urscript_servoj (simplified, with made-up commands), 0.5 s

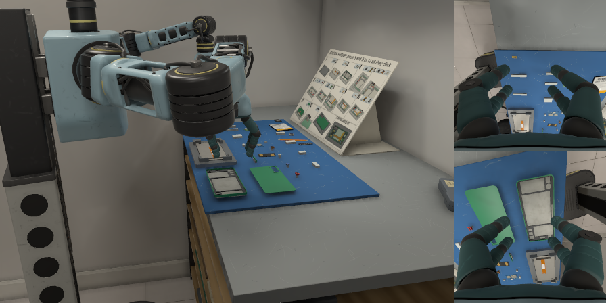R joints 84 74 -76 138 95 -96 -96, 333 -228 101, 1 1 -100, -94 34 -1, 59, tips 19 -37 131, 19 38 131, -19 37 131, -19 -37 131. L joints 85 66 -71 105 -88 103 29, 456 306 137, 0 -1 -100, 98 -19 0, 58, tips 19 37 131, 19 -38 131, -19 -38 131, -19 37 131. Torso joints 650. Base. Camera 2 -1026 401, 35 88 -33, 93 -37 -1
right: servoj([1.4656, 1.2891, -1.3262, 2.4148, 1.6514, -1.6703, -1.6723])
right: rq_move(121)
right: set_thumb([0.019, -0.037, 0.131])
right: set_index([0.019, 0.038, 0.131])
right: set_middle([-0.019, 0.037, 0.131])
right: set_ring([-0.019, -0.037, 0.131])
left: servoj([1.4795, 1.1446, -1.2443, 1.8383, -1.5328, 1.8045, 0.5050])
left: rq_move(122)
left: set_thumb([0.019, 0.037, 0.131])
left: set_index([0.019, -0.038, 0.131])
left: set_middle([-0.019, -0.038, 0.131])
left: set_ring([-0.019, 0.037, 0.131])
set_torso([0.650])
set_base([0.000, 0.000, 0.0000])

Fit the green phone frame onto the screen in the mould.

right: servoj([1.4263, 1.2627, -1.3536, 2.4669, 1.6065, -1.6563, -1.7562])
right: rq_move(120)
right: set_ring([-0.019, -0.038, 0.131])
left: servoj([1.4796, 1.1474, -1.2446, 1.8390, -1.5374, 1.8054, 0.5024])
left: rq_move(121)
left: set_index([0.019, -0.037, 0.131])
left: set_middle([-0.019, -0.037, 0.131])
left: set_ring([-0.019, 0.038, 0.131])
set_base([0.000, 0.000, -0.0005])
